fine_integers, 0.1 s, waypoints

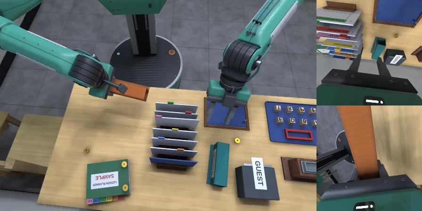R 545 -76 126, -31 8 -95, 91 -27 -32, 43. L 702 291 177, 48 -14 -86, 21 98 -4, 49. Base. Camera 919 107 768, -41 -1 -91, 2 100 -2
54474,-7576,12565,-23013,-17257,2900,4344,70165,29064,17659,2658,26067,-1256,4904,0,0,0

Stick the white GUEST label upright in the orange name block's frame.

54922,-7333,13821,-22675,-17089,3263,3573,72157,31814,16883,2393,26552,-993,4904,-25,65,-12
